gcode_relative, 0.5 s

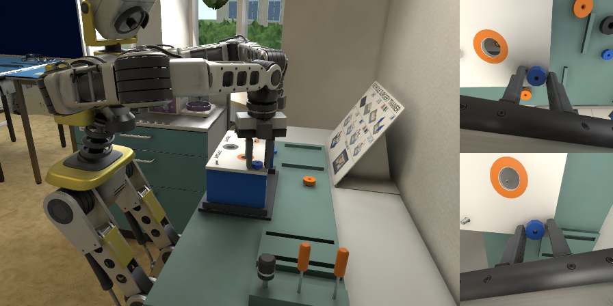R 466 -111 162, 0 0 -100, 93 37 0, 33. L 456 132 162, 0 0 -100, 20 98 0, 33. Base. Camera 567 -849 496, -21 90 -39, 97 24 2

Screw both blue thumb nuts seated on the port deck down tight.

T1 G91 G1 X0.2 Y-0.2 Z0.0 A-0.1 B-0.4 C60.0 S33.0
T2 G91 G1 X0.0 Y0.1 Z-0.3 A0.0 B0.0 C59.9 S32.8
